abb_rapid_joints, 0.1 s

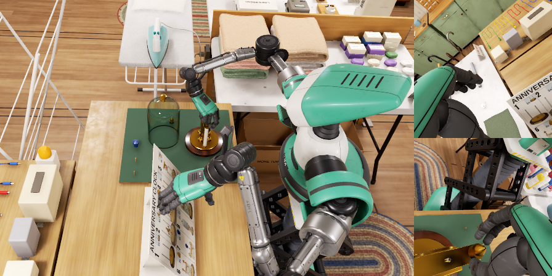R joints 93 79 -97 102 121 -98 -117, 338 -344 188, 1 1 -100, -77 64 0, 27, tips 15 26 124, 24 68 125, 6 68 125, -9 40 65, -22 39 59. L joints 89 53 -36 113 73 -115 45, 436 240 492, 0 0 -100, -100 0 0, 96, tips 15 12 123, 21 -106 124, 4 -106 125, -13 -107 122, -28 -104 102. Torso joints 293. Base. Camera 473 801 1336, -8 -67 -73, -100 4 7
T_ROB_R: MoveAbsJ [92.8,79.5,-96.8,102.3,121.3,-98.5,-117.4], vmax, fine, tool0;
T_ROB_R: g_MoveTo 27.2;
T_ROB_R: Set_thumb [14.8,25.6,123.9];
T_ROB_R: Set_index [23.6,67.8,125.4];
T_ROB_R: Set_middle [6.0,67.8,125.1];
T_ROB_R: Set_ring [-9.5,40.3,65.5];
T_ROB_R: Set_little [-21.5,38.6,59.3];
T_ROB_L: MoveAbsJ [88.9,53.2,-35.5,113.4,73.3,-114.9,44.7], vmax, fine, tool0;
T_ROB_L: g_MoveTo 96.0;
T_ROB_L: Set_thumb [15.0,12.0,123.1];
T_ROB_L: Set_index [21.1,-105.7,124.2];
T_ROB_L: Set_middle [4.0,-106.2,125.3];
T_ROB_L: Set_ring [-12.5,-106.9,121.5];
T_ROB_L: Set_little [-28.1,-104.4,102.2];
Set_torso [292.7];
Set_base [0.0,0.0,0.0];

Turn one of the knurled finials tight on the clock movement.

T_ROB_R: MoveAbsJ [93.5,72.9,-97.5,103.1,113.3,-108.8,-135.4], vmax, fine, tool0;
T_ROB_R: g_MoveTo 27.4;
T_ROB_R: Set_thumb [14.4,26.0,124.3];
T_ROB_R: Set_index [24.2,67.6,125.0];
T_ROB_R: Set_middle [5.9,68.3,125.0];
T_ROB_R: Set_ring [-9.5,40.2,65.2];
T_ROB_R: Set_little [-21.4,38.6,59.4];
T_ROB_L: MoveAbsJ [88.9,53.2,-35.5,113.4,73.4,-114.9,44.7], vmax, fine, tool0;
